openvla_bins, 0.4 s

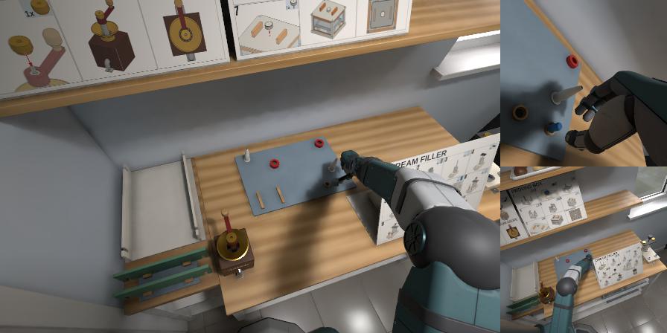R 353 20 851, 24 50 83, -1 -86 52, 26, tips 15 26 124, 21 67 125, 4 68 126. Base. Head 72 54. Camera 787, 0 -58 -81

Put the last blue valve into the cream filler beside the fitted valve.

129 143 152 129 128 128 49 128 129 128 128 127 128 128 127 128 128 128 128 128 128
